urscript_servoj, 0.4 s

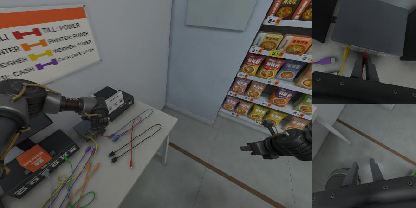R joints 95 82 -110 132 -57 -25 -56, 413 -429 148, 41 7 -91, 17 -99 0, 30. L joints 89 27 -127 90 -68 -26 33, 573 363 44, 27 41 -87, 84 -55 0, 11. Torso joints 779. Base. Head 0 42. Camera 133 -2 681, 74 0 -67, 0 -100 0
servoj([1.6584, 1.4249, -1.9219, 2.3125, -1.0018, -0.4289, -0.9831]) # right
rq_move(186) # right
servoj([1.5607, 0.4760, -2.2221, 1.5762, -1.1840, -0.4500, 0.5829]) # left
rq_move(230) # left
set_torso([0.779])
set_base([0.000, 0.000, 0.0000])
set_head([-0.0002, 0.7372])

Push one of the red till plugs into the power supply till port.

servoj([1.6607, 1.4190, -1.9208, 2.3138, -1.0077, -0.4295, -0.9742]) # right
servoj([1.5610, 0.4841, -2.2287, 1.5559, -1.1719, -0.4522, 0.5574]) # left
rq_move(255) # left
set_base([0.000, 0.000, 0.0002])
